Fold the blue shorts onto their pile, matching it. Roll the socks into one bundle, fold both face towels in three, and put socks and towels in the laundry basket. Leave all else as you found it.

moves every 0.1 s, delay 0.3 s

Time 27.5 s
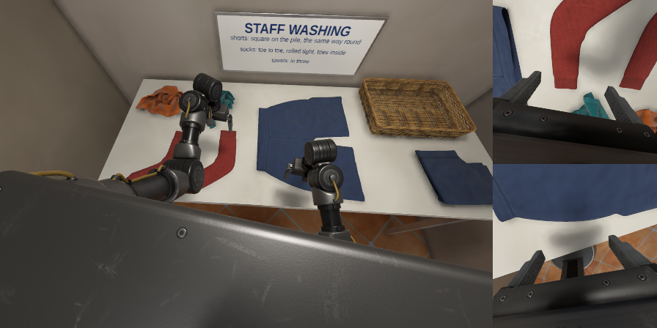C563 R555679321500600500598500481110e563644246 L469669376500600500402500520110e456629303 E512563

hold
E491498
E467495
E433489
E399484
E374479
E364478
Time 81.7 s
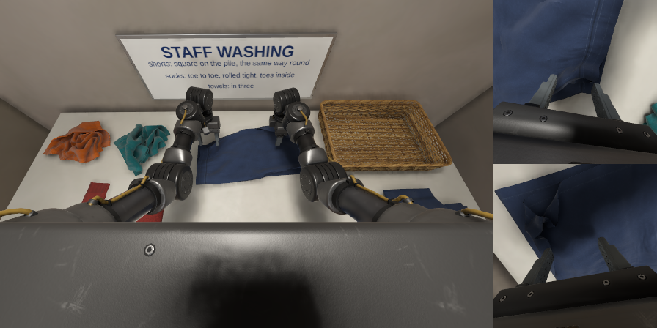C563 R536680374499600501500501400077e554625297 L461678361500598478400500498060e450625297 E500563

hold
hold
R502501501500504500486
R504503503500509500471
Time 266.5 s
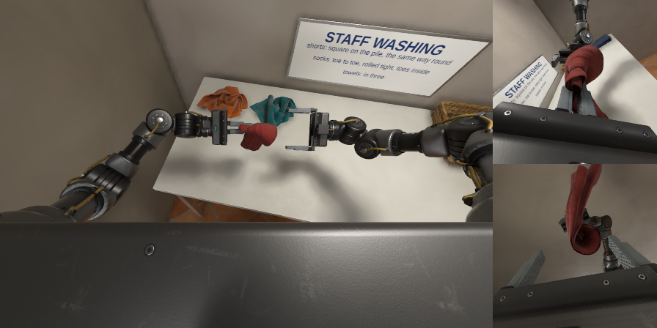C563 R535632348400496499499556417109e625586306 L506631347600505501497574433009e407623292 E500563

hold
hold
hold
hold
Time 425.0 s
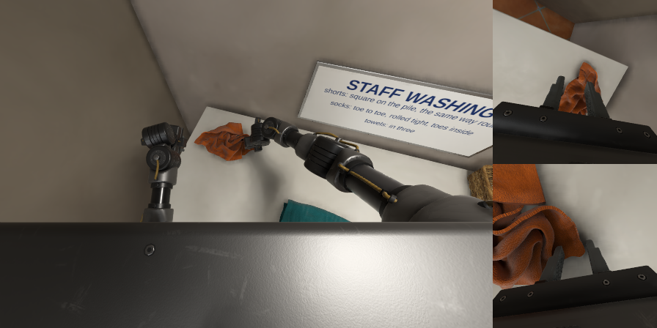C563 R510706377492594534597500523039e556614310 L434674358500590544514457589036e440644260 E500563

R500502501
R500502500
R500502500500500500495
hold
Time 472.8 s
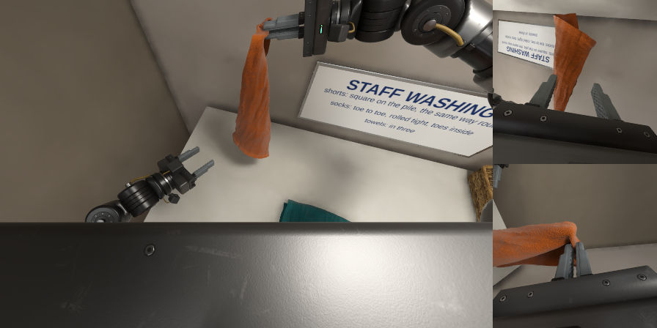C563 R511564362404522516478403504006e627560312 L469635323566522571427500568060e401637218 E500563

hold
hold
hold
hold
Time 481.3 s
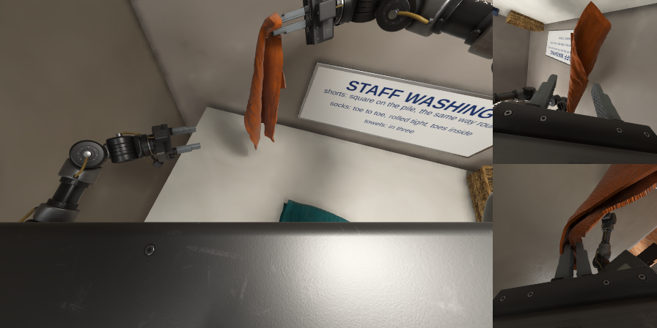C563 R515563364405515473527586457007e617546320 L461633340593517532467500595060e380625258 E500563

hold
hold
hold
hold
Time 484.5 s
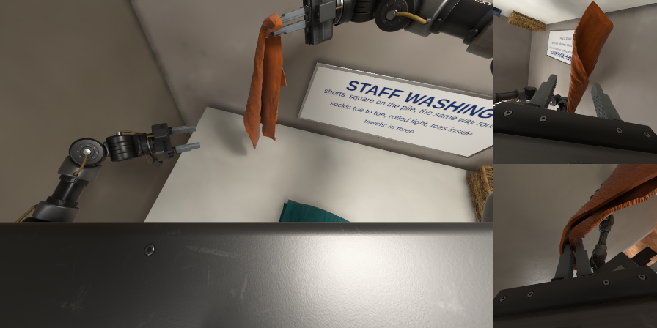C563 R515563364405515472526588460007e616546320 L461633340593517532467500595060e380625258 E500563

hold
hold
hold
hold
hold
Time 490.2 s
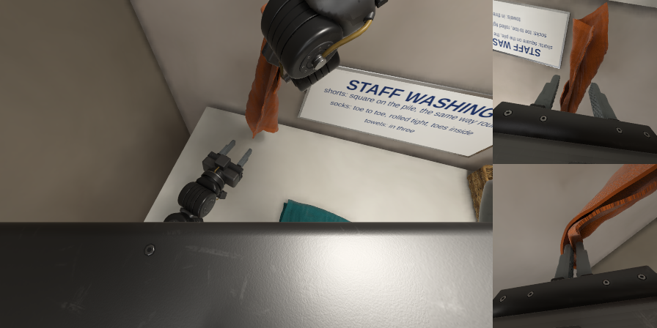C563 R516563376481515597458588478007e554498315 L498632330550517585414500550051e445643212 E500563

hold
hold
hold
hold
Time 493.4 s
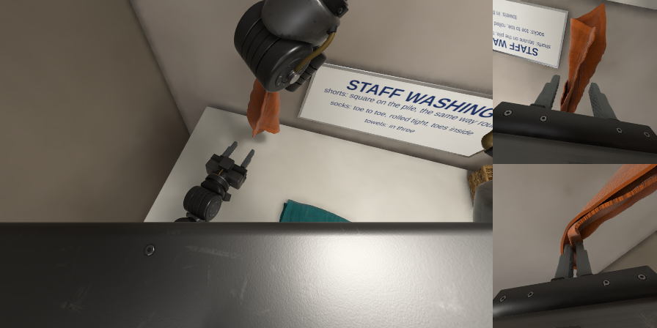C563 R516562377489515598456588482007e545496312 L500632329547516587412500548051e449642210 E500563

hold
hold
hold
hold
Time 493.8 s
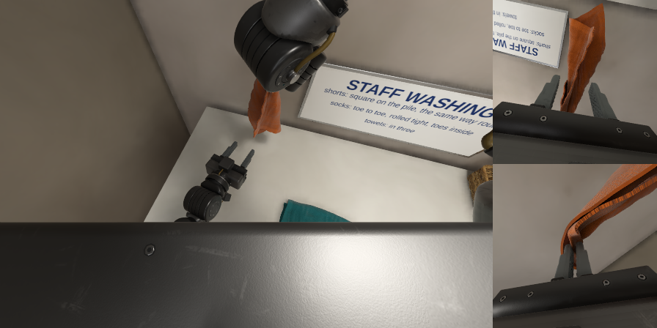C563 R516562377489515598456588482007e545496312 L500632329547516587412500548051e449642210 E500563

hold
hold
hold
hold
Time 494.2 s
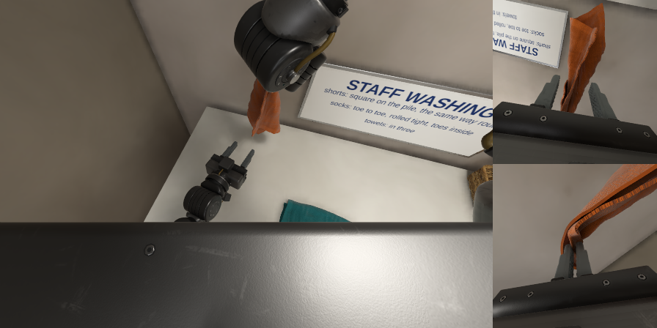C563 R516562377489515598456588482007e545496312 L500632329547516587412500548051e449642210 E500563

hold
hold
hold
hold
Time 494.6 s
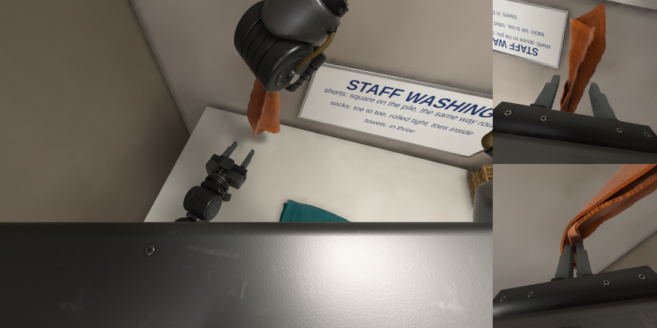C563 R516562377489515598456588482007e545496312 L500632329547516587412500548051e449642210 E500563

hold
hold
hold
hold
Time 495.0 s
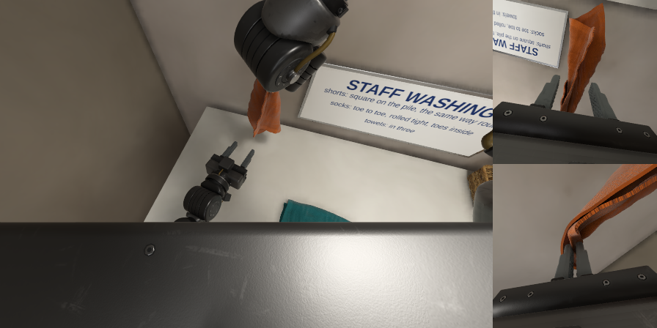C563 R516562377489515598456588482007e545496312 L500632329547516587412500548051e449642210 E500563

hold
L501496501500500500496
L503491502501499500492
L505486503
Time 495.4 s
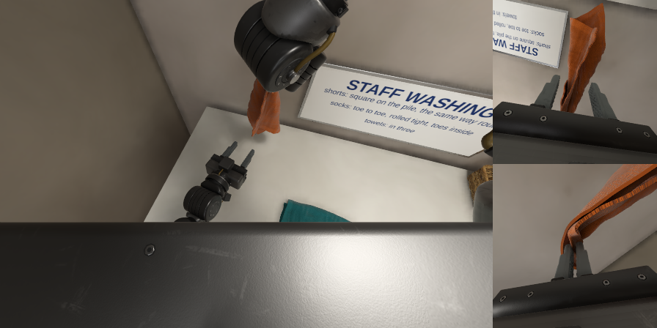C563 R516562377489515598456588482007e545496312 L500632329547516587412500548051e449642210 E500563

L506485503500498500500e510500505
L504489502e497503509
Le486505510
L500499501500500500497e481505511
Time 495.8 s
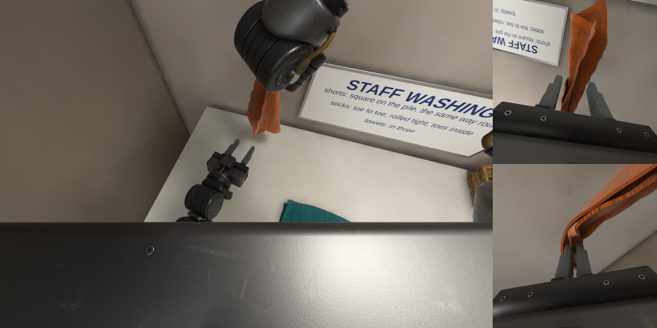C563 R516562377489515598456588482007e545496312 L501628330546516587411500546043e453641211 E500563

L501494502501499500500e494503509
L504486503501498500497e511500506
L507481504e519499507
L509480504500498500500e516500510
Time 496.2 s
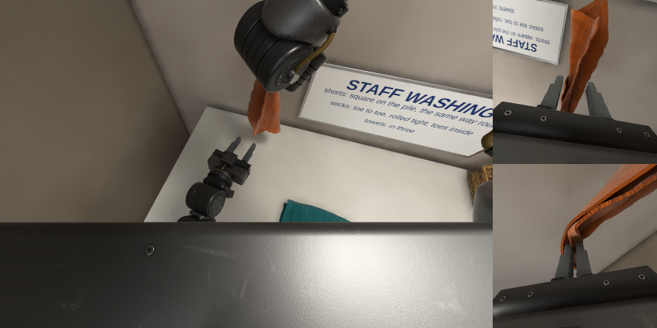C563 R516562377489515598456588482007e545496312 L502626331545516588411500545040e448643215 E500563

L506486503e504502513
Le491504514
L499499501500499500496e484505514
L500495501e494503512
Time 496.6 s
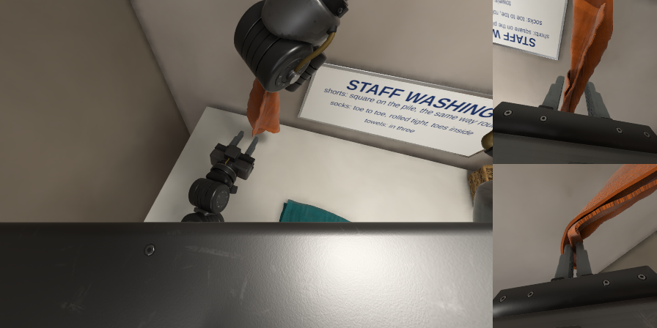C563 R516562377489515598456588482007e545496313 L504619332543515589410500543037e453643219 E500563

L504489502501499500500e510500507
L505489502e510500507
L504494501500499500500e498501511
L501499500500499500497e487503515
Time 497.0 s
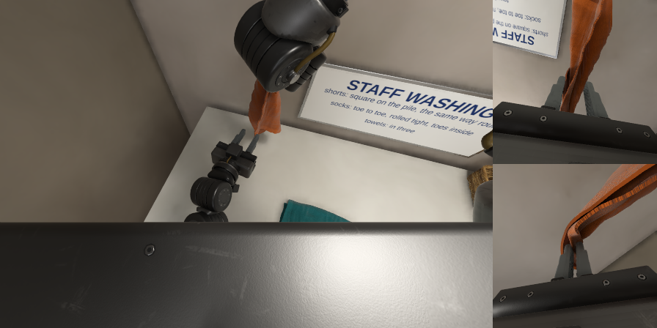C563 R516562376489515598456588482007e546496312 L505617333542515590409500542033e452644223 E500563

L500497501e493502513
L500493502500499500500e505500507
L501492502e511499503
L503495500
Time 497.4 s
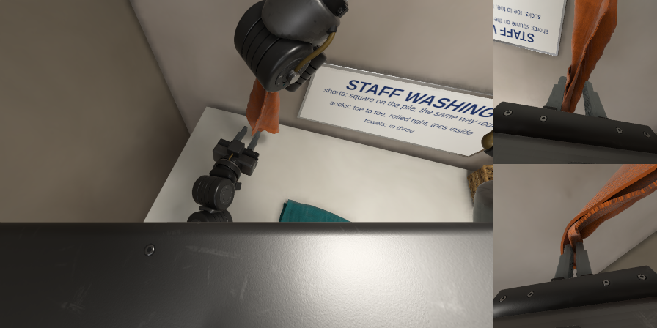C563 R516562377489515598456588482007e545496312 L506615333541515590409500541030e449645228 E500563

hold
R500499500
hold
hold
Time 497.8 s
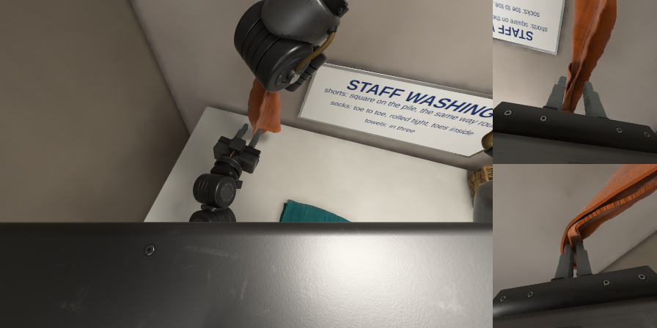C563 R516562377489515598456588482007e545496312 L506613334540515590409500541030e452645228 E500563

hold
L502501501
hold
hold
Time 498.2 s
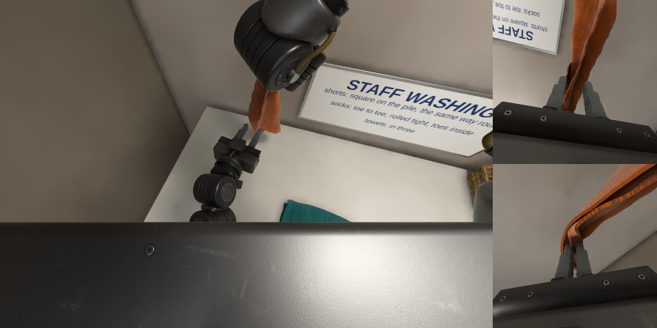C563 R516562377489515598456588482007e546496312 L506613334540515590409500541030e452645228 E500563

hold
hold
hold
hold
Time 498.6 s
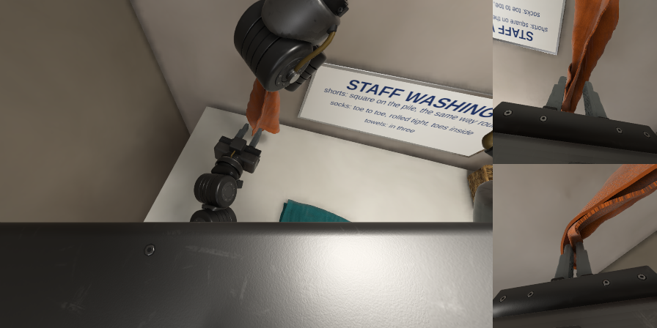C563 R516562377489515598456588482007e545496312 L507614334540515590409500541030e452645229 E500563

hold
hold
hold
hold
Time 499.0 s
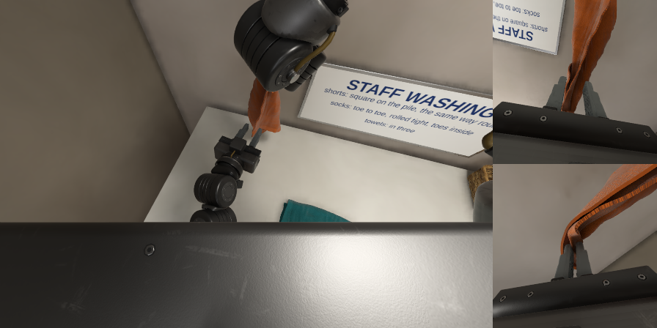C563 R516562377489515598456588482007e545496312 L507614334540515590409500541030e452645229 E500563

hold
hold
hold
hold
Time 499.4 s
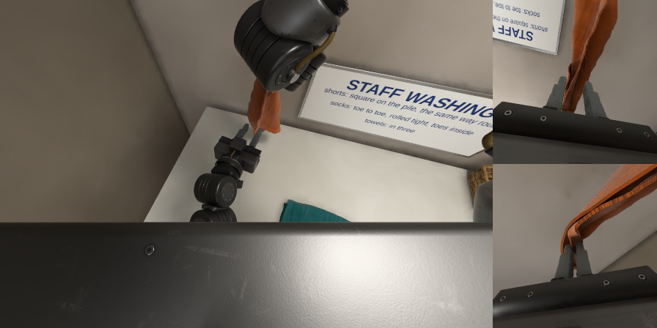C563 R516562377489515598456588482007e545496312 L507614334540515590409500541030e452645229 E500563

hold
hold
hold
hold
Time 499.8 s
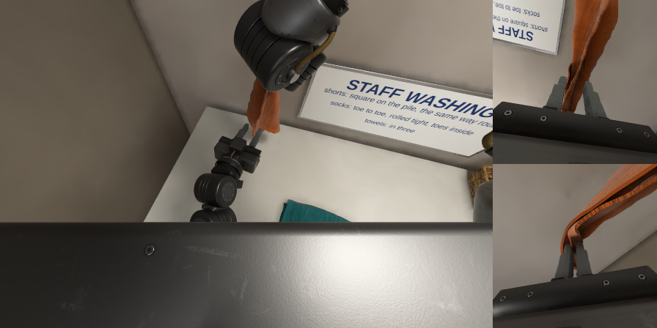C563 R516562377489515598456588482007e545496312 L507614334540515590409500541030e452645229 E500563

hold
hold
hold
hold
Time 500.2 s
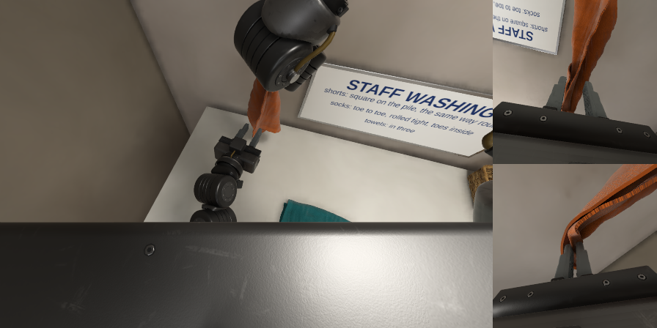C563 R516562377489515598456588482007e545496312 L507614334540515590409500541030e452645229 E500563

hold
hold
hold
hold
hold
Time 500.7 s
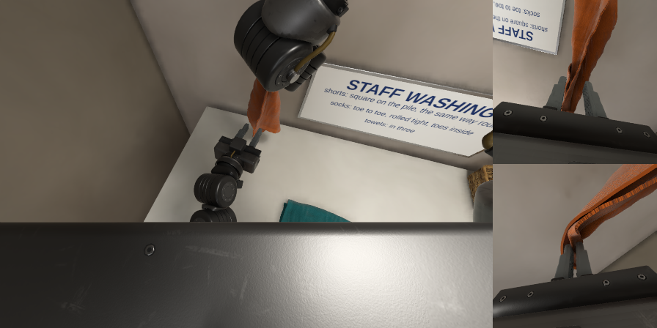C563 R516562377489515598456588482007e545496312 L507614334540515590409500541030e452645229 E500563

hold
L502498505
L505496510500500500497
L507494515499500501500e507500523
L508493517e504500531
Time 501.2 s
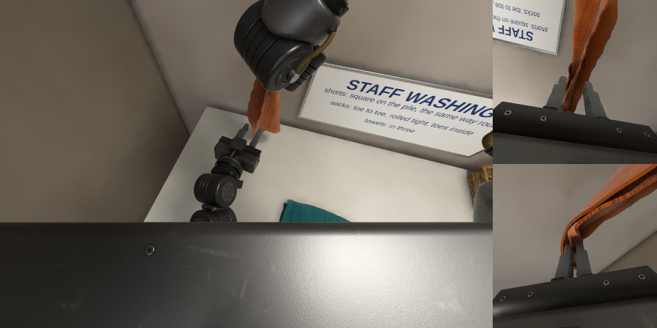C563 R516562377489515598456588482007e545496313 L507613335540515590409500541030e452645229 E500563

L510492519e501499538
L510491521499500500500e501498541
L511491523498501500500e501496544
L511490524498500501497e501494545
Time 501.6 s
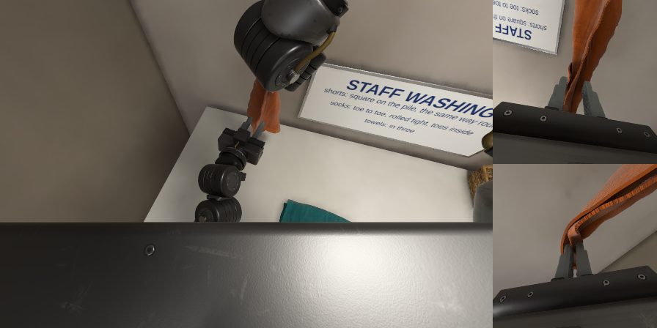C563 R516562377489515598456588482007e545496312 L510611341540516590409499540027e454645240 E500563

L511491524498500501500e500492546
L512490524498500501500e499490545
L511491524e501490538
L510490522499501501500e501489535
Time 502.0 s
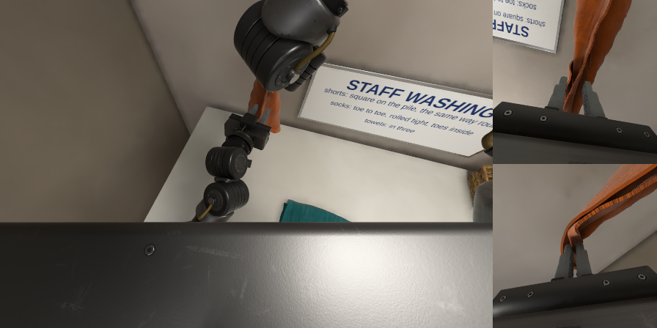C563 R516562377489515598456588482007e545496312 L514607350540518590409500541024e454643257 E500563

L509492520e500489530
L509492518499500500500e498489529
L508494516498500500497e500490523
L506494513e502492517
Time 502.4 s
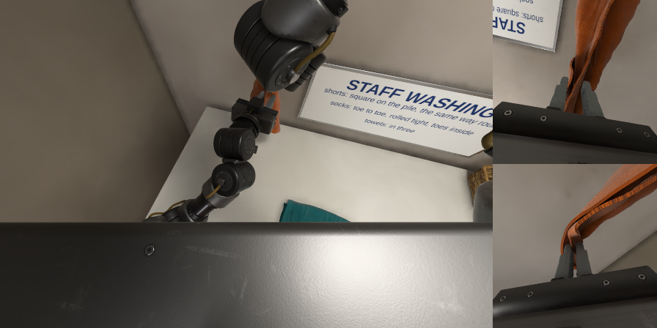C563 R516562377489515598456588482007e545496312 L518604359540520589409499541024e454639271 E500563

L503496507499500501497e502496509
hold
L500499500500500500500
hold
